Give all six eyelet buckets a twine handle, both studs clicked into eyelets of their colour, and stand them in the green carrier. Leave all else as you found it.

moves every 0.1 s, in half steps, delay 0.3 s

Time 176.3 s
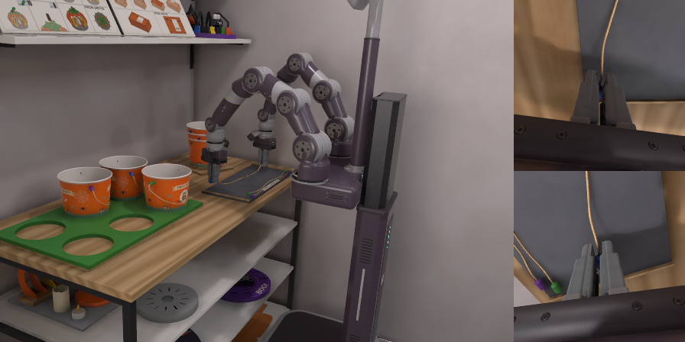C517 R510647769499600501417498555010e544532745 L462648702499600500578501438010e503542669

R479448503517418507500 L489448532506592517500
R479448503519418506500 L489448532505592520500
R478444504522418505500 L487444533504592522500
R476444505526420503500 L486444534502590526500
R476444505527420500500 L486444534501590529500
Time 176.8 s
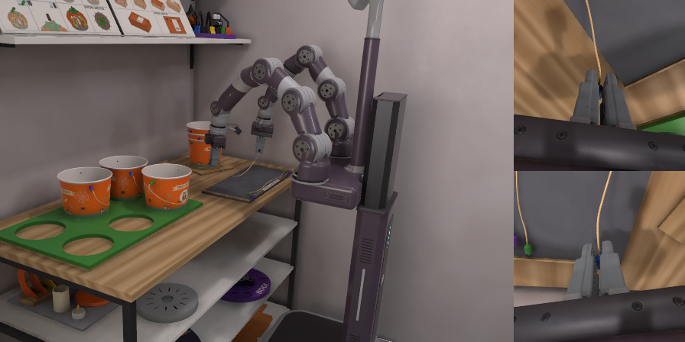C517 R504632769489599511401490491010e553524738 L460633711489599511515512402010e509535666

R476444505529422499500 L486446536499590530500
R477448507532424497500 L486448534496588533500
R478452509536424496500 L483450533494586537500
R478454509538424495500 L482454531493584539500
R480454510538426492500 L482454531492584542500
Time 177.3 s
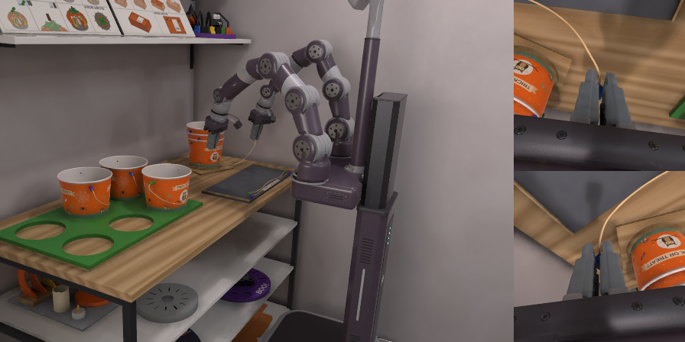C517 R497617770475594522435500424010e560520732 L456619721479594526434505425010e514531664

R481454512540428491500 L484456530490582543500
R481456512542428490500 L481458529489582546500
R483458511545432487500 L478460529486580549500
R482462513547436486500 L477462529485576552500
R478468522544444489500 L472468534490564547500
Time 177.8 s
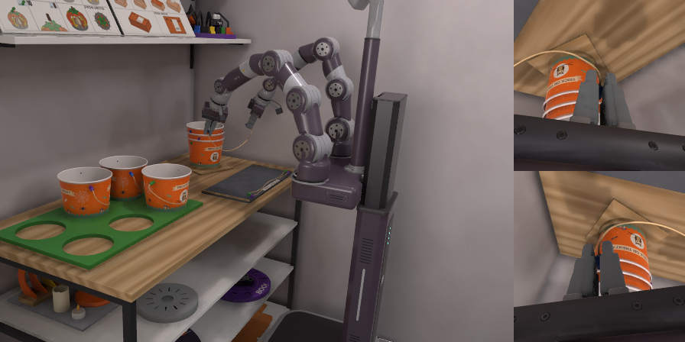C517 R491605773461586533500535406010e566517729 L451607730469587539405469495010e515530663

R469472531538456495500 L465476542494552541500
R454484547527476500500 L451486553501530529500
R442496560517492507500 L442496562507510519500
R438506564512500512500 L441508565512502514500
R442512560512502512500 L446514562512498512500
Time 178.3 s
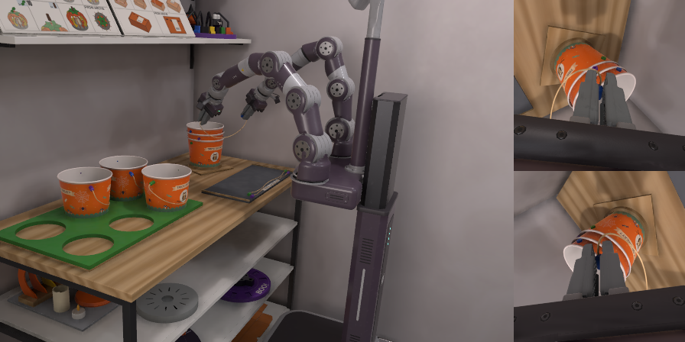C517 R485597778450577541545563436010e567517729 L443599738462577551437438547010e513532664

R452518548512502512500 L459520552514498511500
R463524534511504513500 L471524541515498513500
R476520519510504511500e484548508 L485524528512498510500e491524513
R487514506506502508500e492536502 L494518514507498505500e492510511
R496506500e498518501 L497510504504498503500e495508507
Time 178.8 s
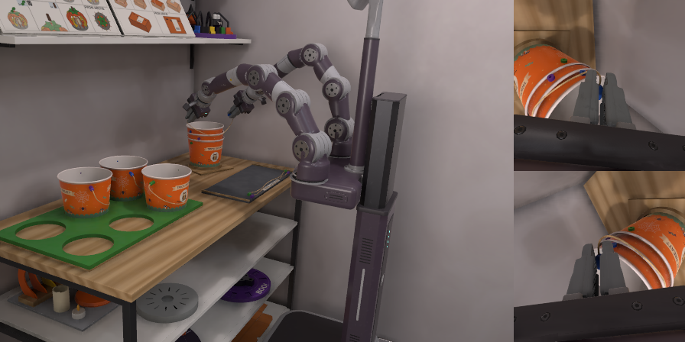C517 R468601795443566549541575448010e552529738 L427602756454566559448426543010e502546676

Re496506502 Le496508502
R501500497501500502500
hold
hold
hold
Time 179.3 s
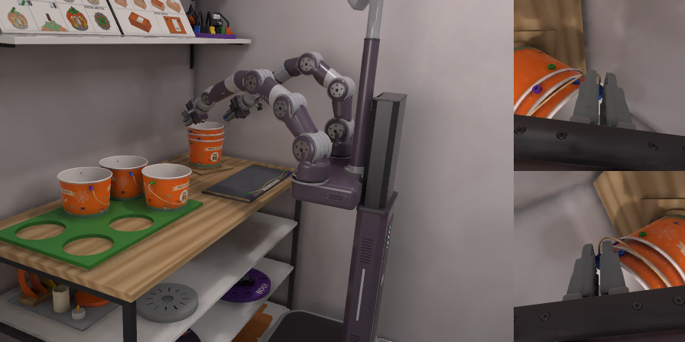C517 R465604797441561552537579450010e552534738 L425606759450561561451422539010e501548677

R504498498
R498512501499500498500
R489538505500496496500
R486550507500496496500 L502498499
R490542503
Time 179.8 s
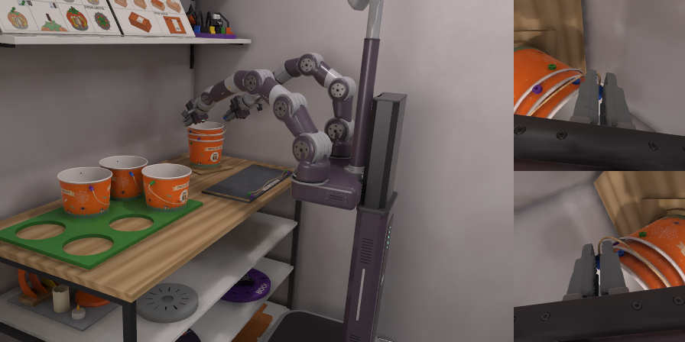C517 R465605797441561552537579450010e551534738 L426606759450562561451422539010e501548677

R494524496
R493510495
R492506497
R491504500
R493502499
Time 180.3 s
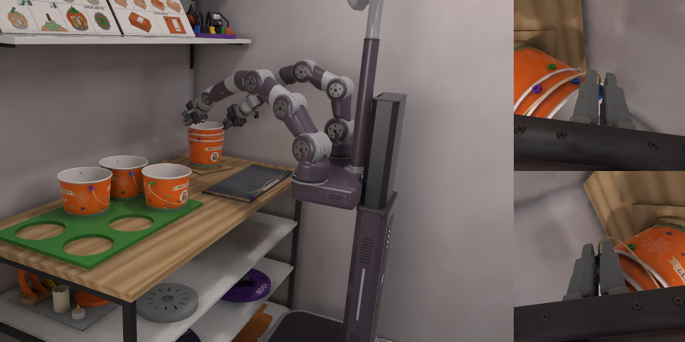C517 R461615798441562551539578451010e547541740 L426606759450562561451422539010e502548677

hold
hold
hold
L501502497
L496526496502498499500
L491550495501496497500
